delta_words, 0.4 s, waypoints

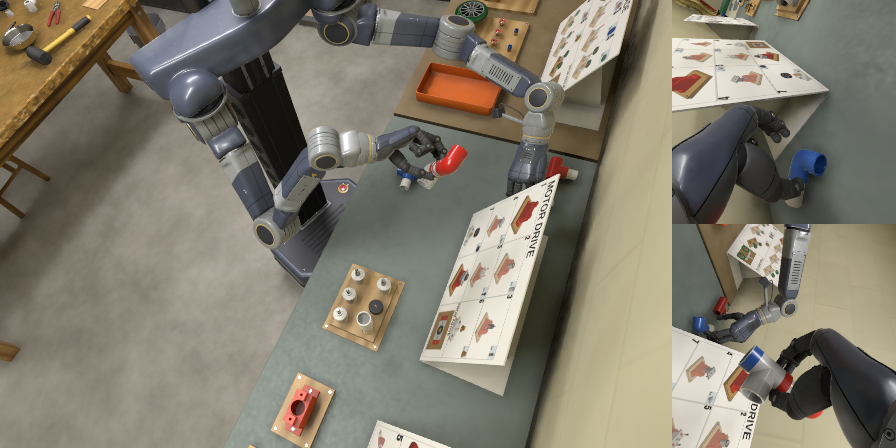R 80 766 543, 74 48 -47, 60 -14 79, 27, tips 15 27 124, 23 70 125, 7 68 125, -10 43 56, -22 41 51. L 317 998 609, 22 96 -16, 56 0 83, 57, tips 15 -11 124, 24 -82 126, 7 -82 125, -10 -40 66, -21 -39 59. Base. Camera 1072, -14 87 48, 99 16 0

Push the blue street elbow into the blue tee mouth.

R right 0 close 15t503531488i498484495m498484494r500500500l500500500 L right 16 down 55 near 17 cw 1t500500500i500500500r500500500l500500499 B500500500
